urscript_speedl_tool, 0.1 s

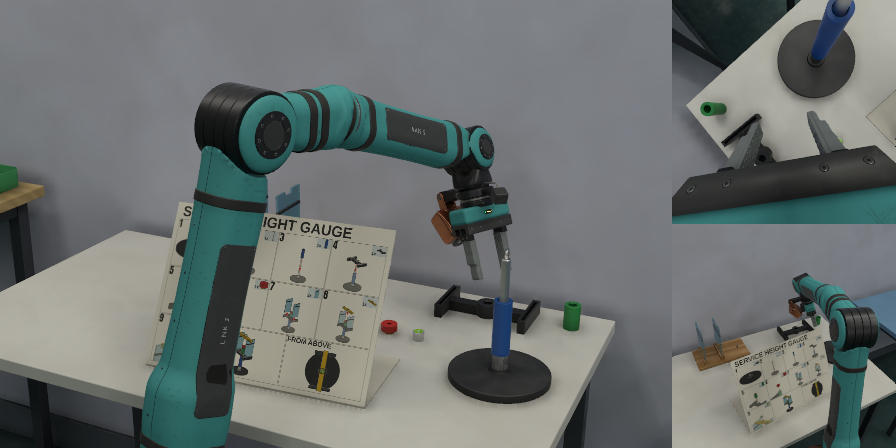R 289 695 1705, 21 93 -30, -80 -1 -60, 63. Camera 840, 0 34 94, 100 0 0

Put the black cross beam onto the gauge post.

speedl(in_tool([-0.111, -0.110, 0.052, 0.14, -0.55, -0.67]), a=5)
rq_move(109)
